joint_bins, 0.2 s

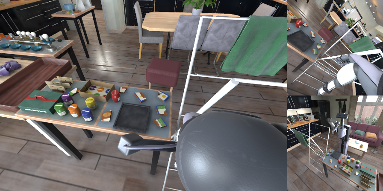R joints 153 36 91 134 116 88 -83, 270 3 1166, 0 0 -100, 100 0 0, 81, tips 13 -10 103, 18 89 104, 3 90 105, -11 90 102. Torso joints 761. Base. Camera 124 32 1436, 64 29 -71, 41 -91 0

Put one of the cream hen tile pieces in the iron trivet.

124 103 123 108 122 123 131 255 128 128 128 128 128 128 128 128 128 128 128 128 128 128 128 128
